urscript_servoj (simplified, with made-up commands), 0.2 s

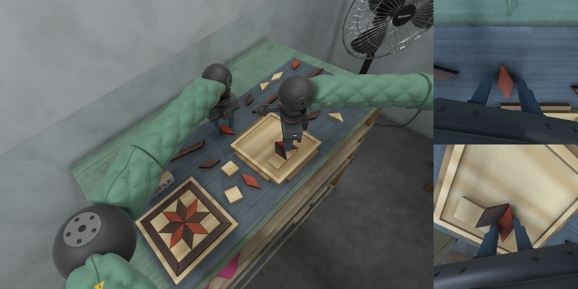R joints 47 66 -45 127 -102 103 11, 598 -362 53, 0 0 -100, 67 -74 0, 28. L joints 91 -4 -98 67 -87 83 55, 816 -295 39, 0 0 -100, -28 -96 0, 45. Torso joints 585. Camera 381 62 668, 50 -35 -79, -70 -70 -13
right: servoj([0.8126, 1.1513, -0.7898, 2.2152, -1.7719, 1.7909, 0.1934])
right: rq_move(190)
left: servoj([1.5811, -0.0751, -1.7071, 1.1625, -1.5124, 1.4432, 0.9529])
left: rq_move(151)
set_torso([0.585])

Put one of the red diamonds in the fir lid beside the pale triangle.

right: servoj([0.8117, 1.1515, -0.7900, 2.2139, -1.7717, 1.7898, 0.1922])
right: rq_move(156)
left: servoj([1.5809, -0.0764, -1.7068, 1.1598, -1.5116, 1.4446, 0.9514])
left: rq_move(211)
